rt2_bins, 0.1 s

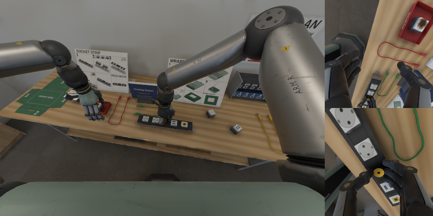R 477 -12 847, -1 0 -100, 84 -54 0, 22, tips 0 -21 145, 23 18 146, 0 19 146, -23 17 147. L 482 341 945, 0 -1 -100, 99 11 0, 89, tips 0 54 145, 23 -53 147, 0 -52 147, -23 -53 147. Base. Head 0 52. Camera 130 2 1418, 61 0 -79, 0 -100 0

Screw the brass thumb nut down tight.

0 128 128 128 128 128 85 248 128 135 124 128 124 127 128 124 127 128 124 127 128 128 128 128 128 128 74 128 128 128 128 128 128 128 128 128 128 128 128 128 128 128 128 128
